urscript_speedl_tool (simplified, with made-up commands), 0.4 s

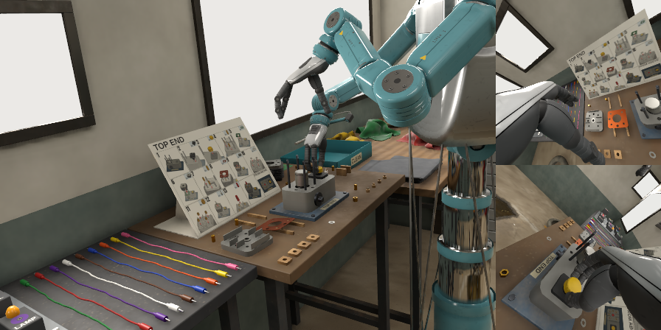R 183 392 1324, -1 100 -2, -61 -2 -79, 24, tips 15 27 124, 24 66 125, 7 65 125. L 126 169 1088, 0 100 0, 99 0 -14, 96, tips 15 12 123, 21 -106 124, 4 -106 125. Base. Camera 498, -3 26 96, 99 10 0

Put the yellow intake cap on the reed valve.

right: speedl(in_tool([0.000, 0.000, 0.008, 0.00, 0.00, 0.00]), a=5)
right: rq_move(231)
right: set_thumb([0.000, 0.000, 0.000])
right: set_index([0.000, 0.000, 0.000])
right: set_middle([0.000, 0.000, 0.000])
left: speedl(in_tool([0.000, 0.000, 0.000, 0.00, 0.00, 0.00]), a=5)
left: rq_move(0)
left: set_thumb([0.000, 0.000, 0.000])
left: set_index([0.000, 0.000, 0.000])
left: set_middle([0.000, 0.000, 0.000])
set_base([0.000, 0.000, 0.000])
